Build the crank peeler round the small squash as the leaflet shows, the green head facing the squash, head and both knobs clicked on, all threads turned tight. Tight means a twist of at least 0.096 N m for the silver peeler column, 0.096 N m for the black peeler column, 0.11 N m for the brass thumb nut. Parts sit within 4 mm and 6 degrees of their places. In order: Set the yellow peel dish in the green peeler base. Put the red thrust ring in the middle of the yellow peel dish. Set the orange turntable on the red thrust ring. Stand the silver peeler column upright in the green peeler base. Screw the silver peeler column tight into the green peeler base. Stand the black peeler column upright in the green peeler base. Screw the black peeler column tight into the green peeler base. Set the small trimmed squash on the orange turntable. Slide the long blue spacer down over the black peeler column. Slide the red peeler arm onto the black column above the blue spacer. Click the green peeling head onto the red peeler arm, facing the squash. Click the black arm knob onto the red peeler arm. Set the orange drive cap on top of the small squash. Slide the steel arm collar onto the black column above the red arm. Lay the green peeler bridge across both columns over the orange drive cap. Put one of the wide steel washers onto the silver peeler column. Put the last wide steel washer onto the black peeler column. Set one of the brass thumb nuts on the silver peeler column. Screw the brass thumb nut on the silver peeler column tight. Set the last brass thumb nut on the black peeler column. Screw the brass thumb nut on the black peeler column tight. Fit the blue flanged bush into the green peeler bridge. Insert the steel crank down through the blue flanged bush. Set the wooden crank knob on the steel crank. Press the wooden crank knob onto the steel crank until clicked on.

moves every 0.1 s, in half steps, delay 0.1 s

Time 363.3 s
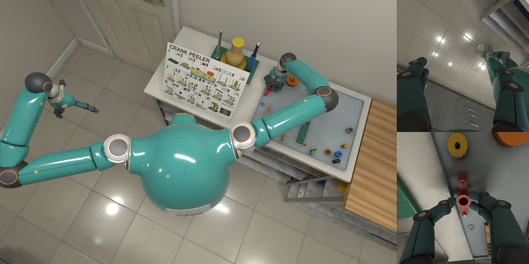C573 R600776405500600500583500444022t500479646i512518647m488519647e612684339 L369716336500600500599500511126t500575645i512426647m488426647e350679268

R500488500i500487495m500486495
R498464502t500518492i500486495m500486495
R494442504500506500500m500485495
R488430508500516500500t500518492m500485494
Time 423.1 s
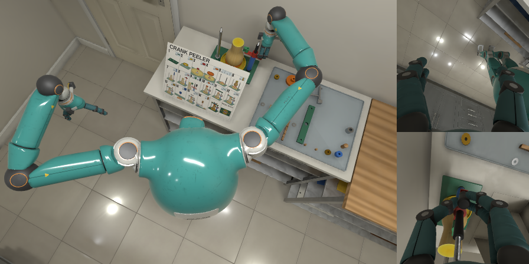C573 R578740432502600500488500401010t500485645i512513646m488512646e601684362 L379716334500600500600500510126t500575645i512426647m488426647e359679266

R500520500
R500524500
R498524500t500528484i500476489m500479490
R498528500
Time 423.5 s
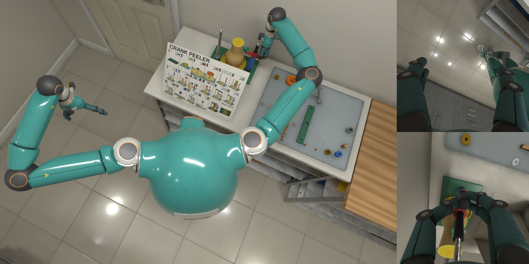C573 R579740432502600500488500401010t500486644i512513646m488512645e602684362 L379716334500600500600500510126t500575645i512426647m488426647e359679266

R498530500
R498532500
R500502502498500500500 L502500504
hold
hold
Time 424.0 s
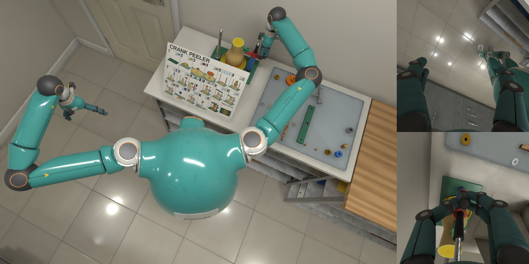C573 R579740432502600499488499401010t500486644i512513646m488512645e601685362 L379716334500600499600500510126t500575645i512426647m488426647e359679266

R498504500
hold
hold
hold
R498506500t500516493i500486494m500488495
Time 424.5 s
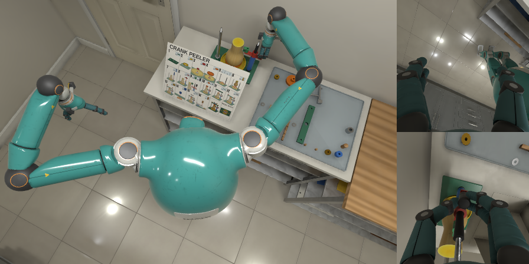C573 R579740432502600499488500401010t500486644i512514646m488512646e602684362 L379716334500600500600500510126t500575645i512426647m488426647e359679266

Rt500502500i500498500m500499500
Rt500499500i500501500m500501500
R498506500t500498500i500502500m500502500
Rt500497500i500503500m500503500
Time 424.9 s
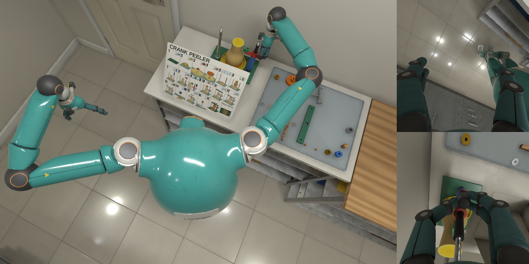C573 R578740432502600500488500401014t500484645i512515647m488514646e602684362 L379716334500600500600500510126t500575645i512426647m488426647e359679266

Rt500493500i500508500m500509500
Rt500486500i500513499m500514500
R500500500t500490501i500510500m500511501
Rt500495501
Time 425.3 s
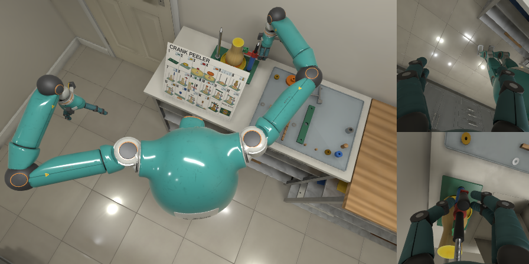C573 R578741432502600499488500401037t500472645i512526646m488525646e602685362 L379716334500600500600500510126t500575645i512426647m488426647e359679266

Ri500501500
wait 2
R500492500
R498470500
R498442500
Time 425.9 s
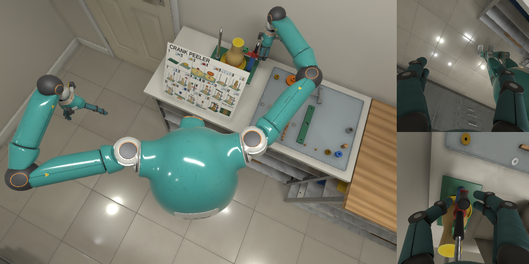C573 R578739432502600499488500401039t500472646i512527646m488527647e602684362 L379716334500600500600500510126t500575645i512426647m488426647e359679266

R498418500
R506418498500494500500
R524442494500486500500
R548484488500480500500
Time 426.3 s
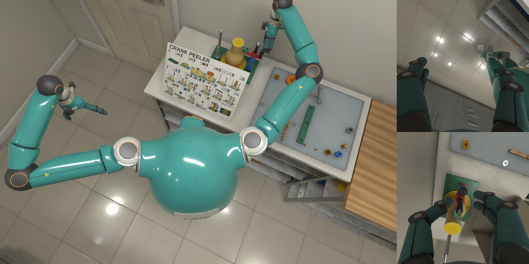C573 R579723432502600500491500400039t500472646i512527646m488527647e599679362 L379716334500600500600500510126t500575645i512426647m488426647e359679266

R566530482500472500500
R576560480500466500500
R578570480500466500500 L500500500
R578570478500466502500
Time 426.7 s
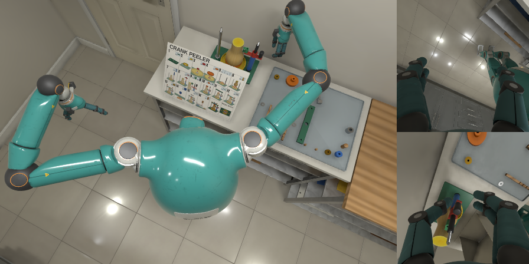C573 R594730428502600500513500401039t500472646i512527646m488527647e606681356 L379716334500600500600500510126t500575645i512426647m488426647e359679266

R578570478500466502500
R578570478500466500500
R578570480500466500500
R576570480500466500500
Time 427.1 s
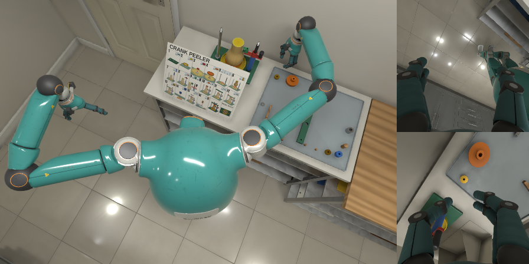C573 R611745423501600500538499408039t500472646i512527646m488527647e614686349 L379716334500600500600500510126t500575645i512426647m488426647e359679266

R570564482500468500500
R562556484502472500500
R550546486502478502500e508510492
R538534488500484500500
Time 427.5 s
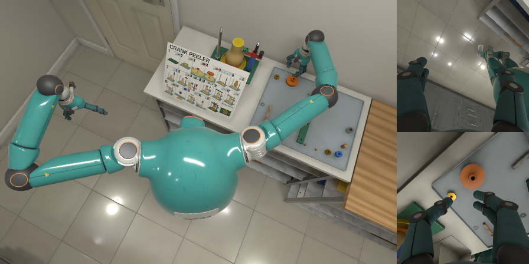C573 R625759419500600500558500418039t500472646i512527646m488527647e617691345 L379716334500600500600500510126t500575645i512426647m488426647e359679266

R526522494500488500500
R516516496500492500500
R508510498500496500500
R506504498500498500500
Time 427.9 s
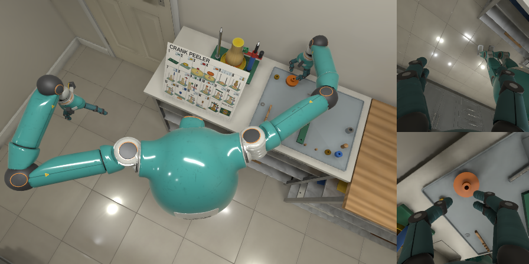C573 R630763417500600500564500424039t500472646i512527646m488527647e618693345 L379716334500600500600500510126t500575645i512426647m488426647e359679266

hold
R500502500
R500502500
hold
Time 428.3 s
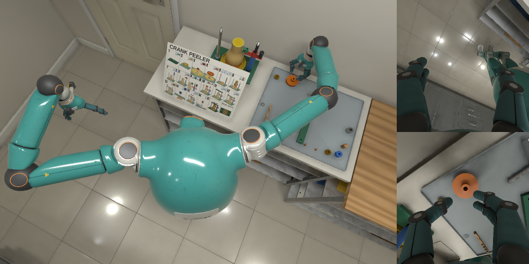C573 R631764417500600500565500424039t500472646i512527646m488527647e618693345 L379716334500600500600500510126t500575645i512426647m488426647e359679266

hold
R508520500
R514540502
R512550502
R506546502
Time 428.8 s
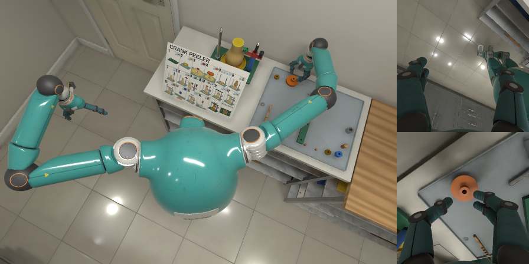C573 R632768417500600500565500424039t500472646i512527646m488527647e618695346 L379716334500600500600500510126t500575645i512426647m488426647e359679266

R502536500
R500526498
R500514500
hold
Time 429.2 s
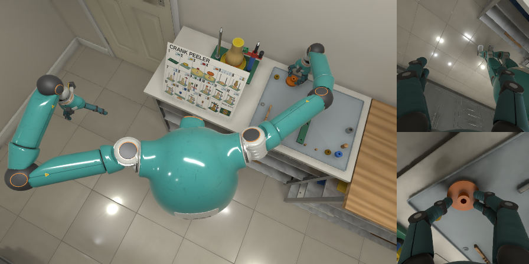C573 R633776417500600500565500424039t500472646i512527646m488527647e617699347 L379716334500600500600500510126t500575645i512426647m488426647e359679266

hold
hold
Rt500505500i500495500m500494500
hold
Rt500505500m500494500
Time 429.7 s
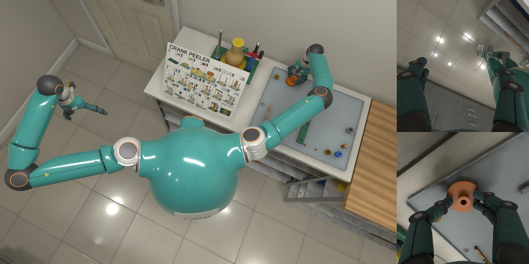C573 R633777417500600500565500424032t500475646i512524646m488524647e617699347 L379716334500600500600500510126t500575645i512426647m488426647e359679266

Rt500505500i500495500m500494500
Rt500505500i500495500m500494500
Rt500505500m500494500
Rt500505500i500495500m500494500
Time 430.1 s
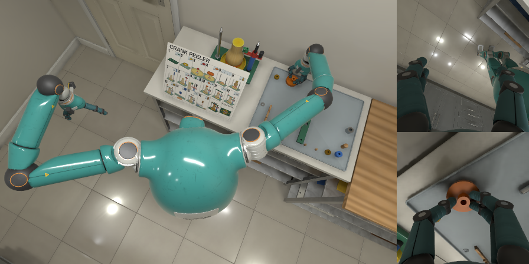C573 R633777417500600500565500424020t500481646i512519646m488517647e617699347 L379716334500600500600500510126t500575645i512426647m488426647e359679266

Rt500505500i500495500m500494500
Rt500501500m500499499
Ri500495500
Rt500503499i500499500m500497499
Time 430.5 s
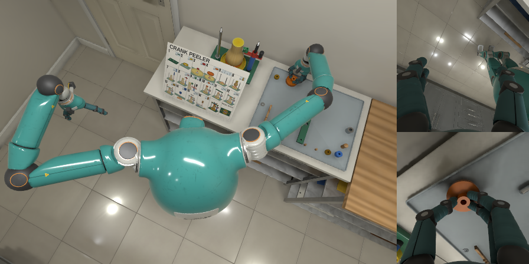C573 R633777417500600500565500424016t500482646i512515647m488515647e617699347 L379716334500600500600500510126t500575645i512426647m488426647e359679266

Rt500509497i500496498m500492498
Rt500514495i500493497m500489497
Ri500492497
R498486500
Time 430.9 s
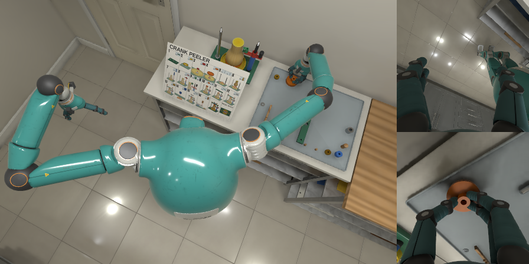C573 R633777417500600500565500424013t500484646i512514646m488514647e617699347 L379716334500600500600500510126t500575645i512426647m488426647e359679266

R494464498i500492497m500489496
R482440494500498500500t500512495
R462426484500494500500
R444420476500492500500
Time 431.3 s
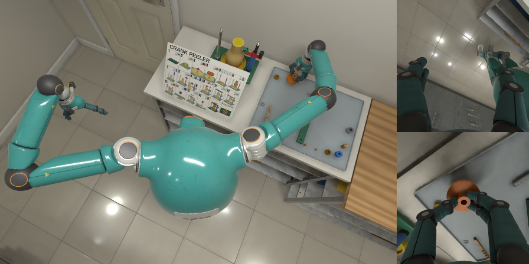C573 R630768416500600500566500425013t500484646i512514646m488514647e618695345 L379716334500600500600500510126t500575645i512426647m488426647e359679266

R434422472500492500500
R430426470498490500500t500513494i500490496m500488495
R430428468498490500500t500515494i500489496m500487495
R428428468500490502500t500516493i500488495m500486494
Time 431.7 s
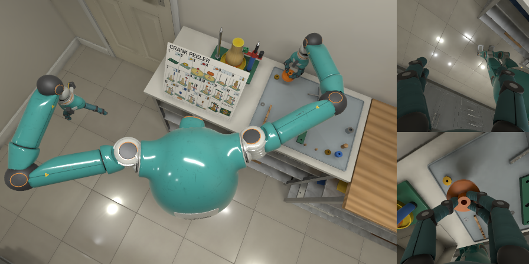C573 R616751410501600500571499429013t500485645i512514646m488514647e621687337 L379716334500600500600500510126t500575645i512426647m488426647e359679266

R428426470500490502500
R428428472498490500500
R426428474498488500500m500486495
R422432482498488500500e492480512
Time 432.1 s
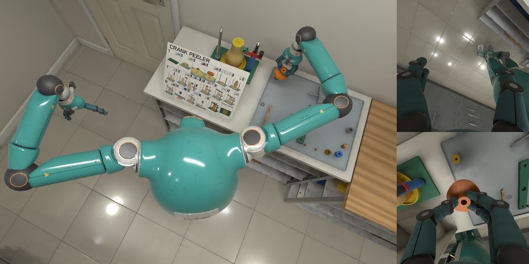C573 R600735404501600500576500435012t500485645i512514646m488514647e622682332 L379716334500600500600500510126t500575645i512426647m488426647e359679266

R416436492498488502500e484480526
R412446508500488502500
R410460526500488500500
R410470544500486500500
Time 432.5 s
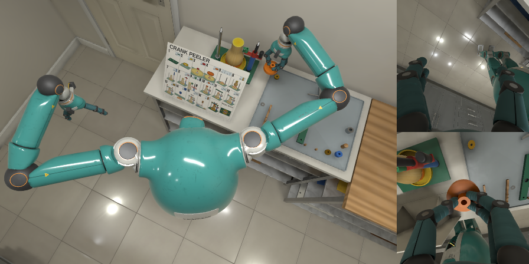C573 R581722404500600500582500442012t500485645i512514646m488514647e618678338 L379716334500600499600500510126t500575645i512426647m488426647e359678266

R414484558498486500500
R422498568500488500500
R428510576500490500500
R434516580500490500500
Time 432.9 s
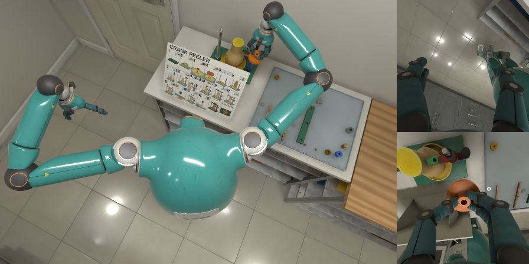C573 R563719417501600500587499450012t500485645i512514646m488514647e606678355 L379716334500600500600500510126t500575645i512426647m488426647e359678266

R438518580502490500500
R446518572502492500500e428504550
R454516560502494500500
R464510546502494500500
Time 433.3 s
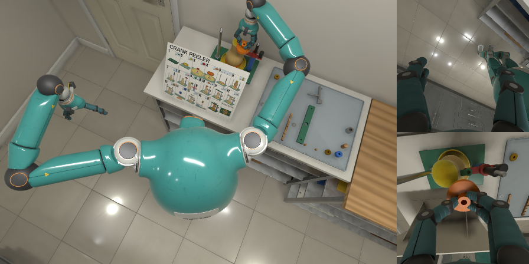C573 R550723433501600499590499456012t500485645i512514646m488514647e589680369 L379716335500600500600500510126t500575645i512426647m488426647e359679266

R474506534
R484506522502498500500
R490504512
R496502506
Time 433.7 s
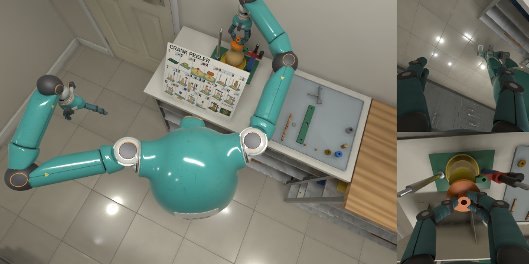C573 R545725440501600500591500459012t500485645i512514646m488514647e579681375 L379716334500600500600500510126t500575645i512426647m488426647e359679266

R498500504500498500500
hold
R500500500
hold
R500500500
hold
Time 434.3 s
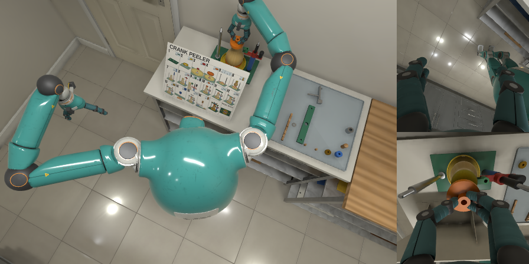C573 R545725441501600500591500459012t500485645i512514646m488514647e578681375 L379716334500600500600500510126t500575645i512426647m488426647e359679266

hold
R508502514498500500500
R514506526496500500500
R512510522496500500500
R508510514
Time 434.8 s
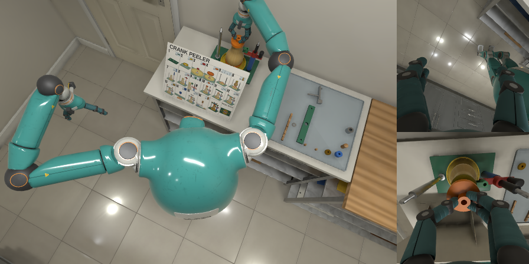C573 R546726443500600499591499459012t500485645i512514646m488514647e574682377 L379716334500600500600500510126t500575645i512426647m488426647e359679266

R504506506
R502502502500500500500
hold
hold
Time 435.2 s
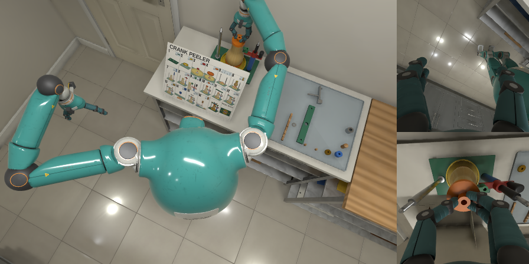C573 R547727445500600498591499459012t500485645i512514646m488514647e572683378 L379716334500600500600500510126t500575645i512426647m488426647e359679266

hold
R498502500
R498504500
R500506500
R500506500
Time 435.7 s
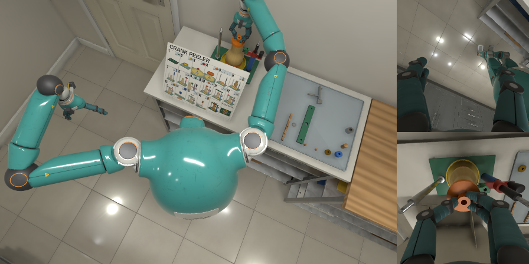C573 R547728445501600497591498459012t500485645i512514646m488514647e572683378 L379716334500600500600500510126t500575645i512426647m488426647e359679266

R500506500
R500508500
R500508500
R500510500
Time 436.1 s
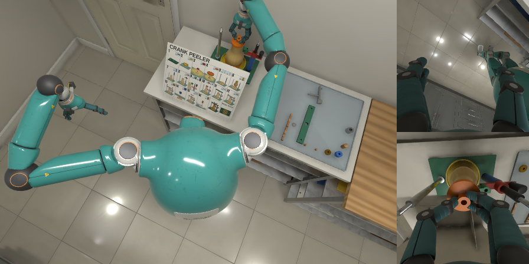C573 R547729445501600498591499459012t500485645i512514646m488514647e573683378 L379716334500600500600500510126t500575645i512426647m488426647e359679266

R500512502
R500500500
R500498500i500490497
hold
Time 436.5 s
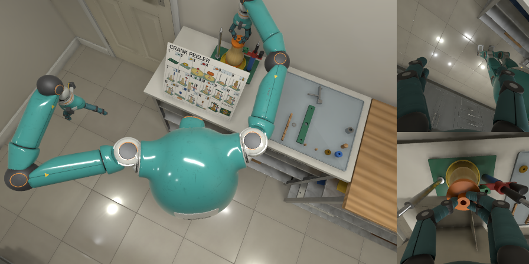C573 R547729445501600498591498459012t500484646i512513645m488513647e573684378 L379716334500600500600500510126t500575645i512426647m488426647e359678266

hold
hold
hold
hold
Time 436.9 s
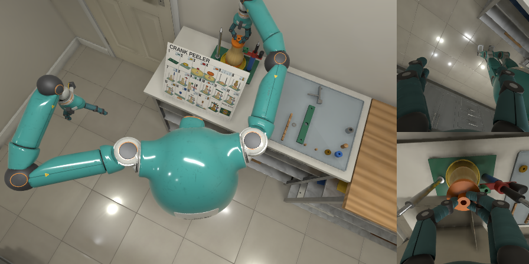C573 R547729445501600498591498459012t500484646i512514645m488514647e573684378 L379716334500600500600500510126t500575645i512426647m488426647e359679266

R502500500
hold
R502504500
R500506500
R500508500
R500510500
R502512500498500502500
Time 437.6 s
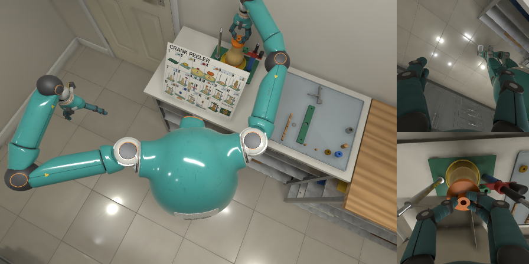C573 R547729445501600498591499459012t500484646i512513645m488513647e573684378 L379716334500600500600500510126t500575645i512426647m488426647e359678266

hold
R500500502500500500500i500491498
hold
R500502500
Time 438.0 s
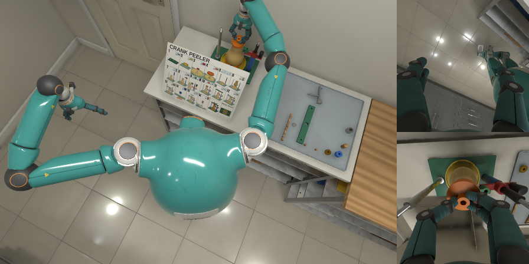C573 R547729445501600498591498459012t500484646i512513645m488513647e573684378 L379716334500600499600500510126t500575645i512426647m488426647e359678266

R500502498498500502500
hold
hold
hold
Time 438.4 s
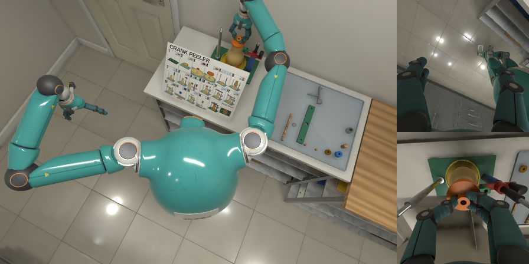C573 R547729445501600498591498459012t500484646i512513645m488513647e573684378 L379716334500600500600500510126t500575645i512426647m488426647e359679266

R500500500
R500498500
R500494500
R500492500
R500490500
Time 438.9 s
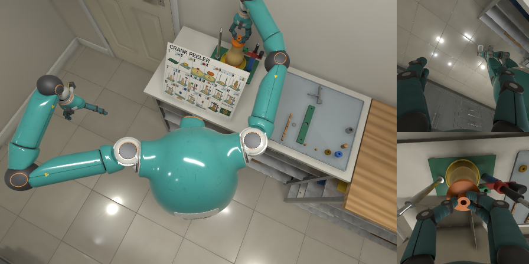C573 R547729445501600497591498459012t500484645i512514646m488513647e573683378 L379716334500600500600500510126t500575645i512426647m488426647e359679266

R500492500
hold
R500498500
hold
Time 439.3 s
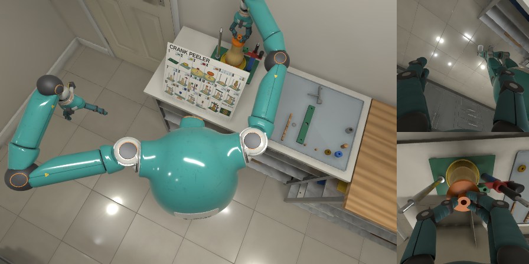C573 R547727445500600497591499459012t500484645i512514646m488514647e572683378 L379716334500600500600500510126t500575645i512426647m488426647e359679266

hold
hold
R500502500498500502500
R502502502
R502502502498500502500
